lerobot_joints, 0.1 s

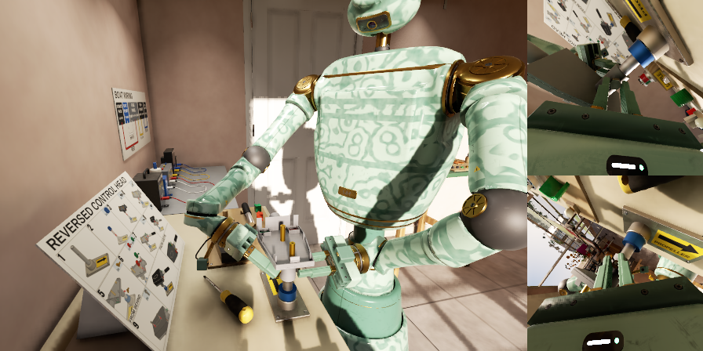R joints 49 6 -50 49 127 -103 -118, 444 22 92, -43 72 -54, -30 -68 -67, 12. L joints 58 22 -135 101 -23 -110 -166, 384 51 93, 90 -43 1, 37 77 -51, 20. Torso joints 407. Base. Camera 764 395 455, -60 -75 -28, -78 62 -1
{"right_j1.pos": 49.5, "right_j2.pos": 6.4, "right_j3.pos": -49.5, "right_j4.pos": 48.8, "right_j5.pos": 126.6, "right_j6.pos": -103.2, "right_j7.pos": -118.3, "right_grip.pos": 11, "left_j1.pos": 57.9, "left_j2.pos": 22.0, "left_j3.pos": -134.8, "left_j4.pos": 100.7, "left_j5.pos": -23.3, "left_j6.pos": -109.7, "left_j7.pos": -166.2, "left_grip.pos": 18, "t1.pos": 407.1, "forward.pos": 0.0, "left.pos": 0.0, "turn_left.pos": 0.0}

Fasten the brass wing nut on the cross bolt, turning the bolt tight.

{"right_j1.pos": 50.0, "right_j2.pos": 6.2, "right_j3.pos": -49.4, "right_j4.pos": 47.8, "right_j5.pos": 126.7, "right_j6.pos": -103.4, "right_j7.pos": -118.6, "right_grip.pos": 0, "left_j1.pos": 57.9, "left_j2.pos": 21.9, "left_j3.pos": -134.7, "left_j4.pos": 100.5, "left_j5.pos": -23.2, "left_j6.pos": -109.4, "left_j7.pos": -165.9, "left_grip.pos": 0, "t1.pos": 407.1, "forward.pos": 0.0, "left.pos": 0.0, "turn_left.pos": 0.0}
